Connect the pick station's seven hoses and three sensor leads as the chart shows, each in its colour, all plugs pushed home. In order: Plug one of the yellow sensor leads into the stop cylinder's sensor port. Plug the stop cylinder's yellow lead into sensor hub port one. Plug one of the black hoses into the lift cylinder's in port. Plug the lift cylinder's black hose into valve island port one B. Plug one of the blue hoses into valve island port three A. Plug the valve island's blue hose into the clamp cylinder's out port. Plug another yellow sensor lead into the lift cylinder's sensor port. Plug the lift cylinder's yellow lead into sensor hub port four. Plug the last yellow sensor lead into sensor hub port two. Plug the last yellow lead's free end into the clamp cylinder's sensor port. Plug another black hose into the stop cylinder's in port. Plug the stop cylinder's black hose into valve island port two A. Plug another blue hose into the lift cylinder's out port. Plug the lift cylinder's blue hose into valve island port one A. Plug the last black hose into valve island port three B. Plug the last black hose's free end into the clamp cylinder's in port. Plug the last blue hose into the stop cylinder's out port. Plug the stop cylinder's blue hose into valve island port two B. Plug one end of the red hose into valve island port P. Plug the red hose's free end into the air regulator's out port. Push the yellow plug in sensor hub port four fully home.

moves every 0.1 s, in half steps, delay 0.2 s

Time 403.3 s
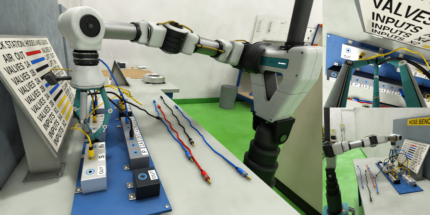C520 R454568363500600499495500600005t500492698i510506699m493503699e511497433

R504526500
R504528500
R504528500
hold
R504522500502500498500
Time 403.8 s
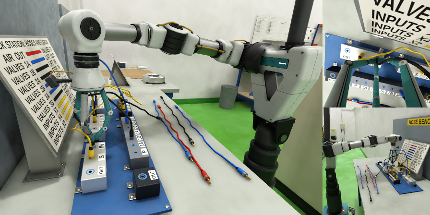C520 R454569363500600499495501600005t500492698i510506698m494503699e511498433

hold
hold
hold
R504514500t500505499
R504504500502500500500t500500499i496498499m503499499
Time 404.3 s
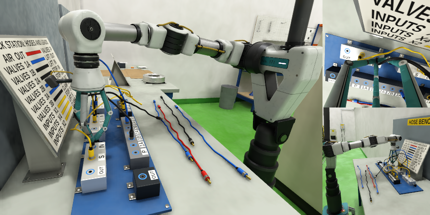C520 R454569363500600500496500600005t500492698i510506698m494503699e511498433

R508502500501500516500t500491501i504502500m493504500
R512500501500500532500t500486501i509506501m487508501
R520498501497500552500t500486502i510506502m487508502
R526492503496500568500t500490501i509505502m492505501
R534492502494500580500i507503501m497502500
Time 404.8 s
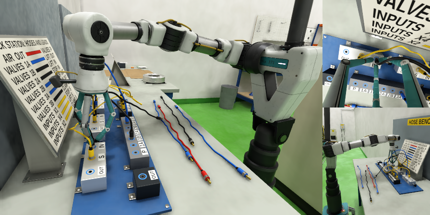C520 R454570363490599501496499600024t500481699i515509699m484509699e510495437

R538496502495498594500i505502500
R542502500494498606500t500502500i501501500
R546494498493498592500i498499500m501500500e558416435
R550478497493498560500t500500499i499499500m499501500e549436447
R556460501t500493500i504502500m494504500
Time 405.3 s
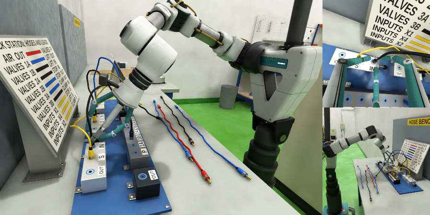C520 R456568364434575499496498600038t500475700i523513700m479512700e513476445

R568448506500500508500t500490500i508505500m491505500
R582434506502500496500
R594422505503500488500
R600408505503502474500
R602398505504502458500i499499499m501499500
